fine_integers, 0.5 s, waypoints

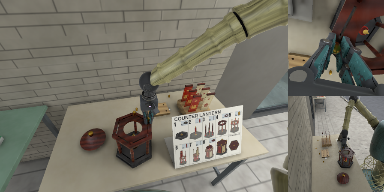R 569 -49 234, 0 0 -100, -6 100 0, 14. Base. Head -3 40. Camera 135 -5 759, 76 -4 -65, -5 -100 0
56872,-4890,23377,910,-31364,-55,1369,0,0,0,-525,7034

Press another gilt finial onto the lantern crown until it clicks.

56845,-4911,22653,915,-31373,-67,0,21,4,-3,-521,7035
